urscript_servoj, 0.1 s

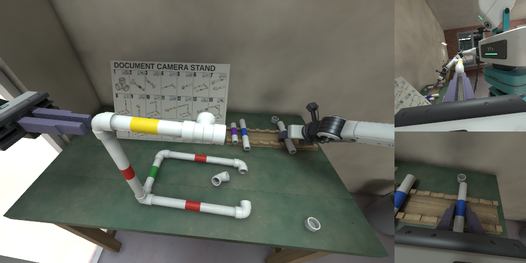R joints 90 72 -121 92 -134 33 66, 571 -500 30, 62 -16 -77, -26 -97 -1, 36. L joints 83 63 -89 86 -3 85 -95, 409 163 342, -31 -95 0, -95 31 0, 12. Torso joints 386. Base. Head -10 44. Camera 151 -14 539, 71 -12 -69, -17 -98 0
servoj([1.5766, 1.2605, -2.1034, 1.6126, -2.3336, 0.5729, 1.1586]) # right
rq_move(183) # right
servoj([1.4473, 1.0992, -1.5470, 1.5064, -0.0439, 1.4802, -1.6611]) # left
rq_move(231) # left
set_torso([0.386])
set_base([0.000, 0.000, 0.0000])
set_head([-0.1743, 0.7666])

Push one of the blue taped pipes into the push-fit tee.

servoj([1.5753, 1.2579, -2.1022, 1.6145, -2.3437, 0.5820, 1.1644]) # right
rq_move(255) # right
